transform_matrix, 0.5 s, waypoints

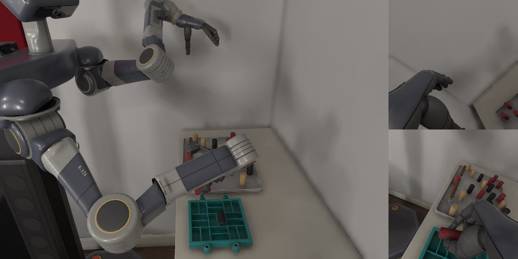R 469 -134 956, -34 -1 -94, 2 100 -2, 7, tips 15 32 124, 15 65 125, 6 44 64, -10 42 57, -22 42 52. L 490 303 1288, 31 8 -95, -95 12 -30, 96, tips 15 12 123, 21 -106 124, 4 -106 125, -13 -107 122, -28 -104 102. Base. Camera 441 -769 1471, 1 89 -45, 100 -2 -2
right matrix: -0.941 0.020 -0.339 0.469 0.025 1.000 -0.010 -0.134 0.339 -0.018 -0.941 0.956; gripper: 0.007; thumb: 0.015 0.032 0.124; index: 0.015 0.065 0.125; middle: 0.006 0.044 0.064; ring: -0.010 0.042 0.057; little: -0.022 0.042 0.052
left matrix: -0.093 -0.946 0.311 0.490 -0.989 0.125 0.084 0.303 -0.118 -0.299 -0.947 1.288; gripper: 0.096; thumb: 0.015 0.012 0.123; index: 0.021 -0.106 0.124; middle: 0.004 -0.106 0.125; ring: -0.013 -0.107 0.122; little: -0.028 -0.104 0.102
base: 0.000 0.000 0.000

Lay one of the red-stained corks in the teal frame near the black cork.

right matrix: -0.820 -0.018 -0.571 0.460 -0.014 1.000 -0.011 -0.196 0.572 -0.001 -0.821 0.916; gripper: 0.000; thumb: 0.014 0.038 0.122; index: 0.016 0.059 0.123; little: -0.021 0.041 0.053
left matrix: -0.093 -0.946 0.310 0.490 -0.989 0.124 0.084 0.303 -0.118 -0.299 -0.947 1.288
